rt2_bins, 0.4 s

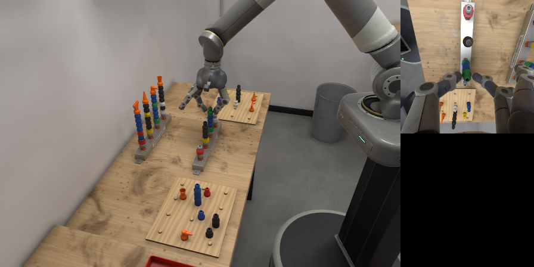R 556 -296 163, 4 -2 -100, 92 -40 5, 23, tips 0 -24 176, 30 108 170, 0 22 178, -30 107 170. Base. Camera 708 776 840, -8 -80 -60, -99 12 -2

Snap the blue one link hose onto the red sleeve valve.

0 129 133 138 128 128 128 204 128 129 128 128 134 122 128 128 128 128 135 123 128 128 128
